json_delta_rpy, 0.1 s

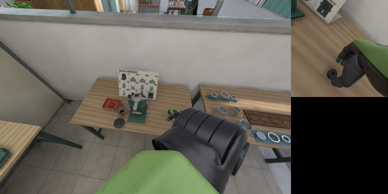R 265 -486 51, 0 0 -100, 78 -62 0, 42, tips 15 19 125, 23 76 126, 6 75 125, -10 40 66. Base. Head -40 53. Camera 107 -48 893, 46 -38 -80, -64 -77 0

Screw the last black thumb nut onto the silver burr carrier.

{"arm": {"position": {"x": -0.2, "y": -0.2, "z": -4.1}, "rotation": {"roll": 0.0, "pitch": 0.0, "yaw": 0.3}}}
